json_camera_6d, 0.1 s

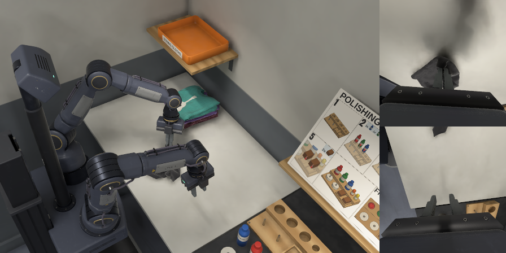R 33 233 1509, 6 66 75, 83 -45 33, 32. L -89 76 1800, -8 85 52, 98 17 -12, 2. Base. Camera 1404, 3 -70 -72
{"right": {"position": [0.033, 0.233, 1.509], "rotation": [-0.553, -0.605, 0.573, 0.831, -0.450, 0.328], "gripper": 0.032}, "left": {"position": [-0.089, 0.076, 1.800], "rotation": [0.190, -0.502, 0.844, 0.979, 0.167, -0.121], "gripper": 0.002}, "base": [0.000, 0.000, 0.000]}

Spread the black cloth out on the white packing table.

{"right": {"position": [0.033, 0.233, 1.509], "rotation": [-0.553, -0.605, 0.572, 0.831, -0.450, 0.328], "gripper": 0.032}, "left": {"position": [-0.086, 0.075, 1.822], "rotation": [0.186, -0.474, 0.861, 0.979, 0.166, -0.120], "gripper": 0.002}, "base": [0.000, 0.000, 0.000]}
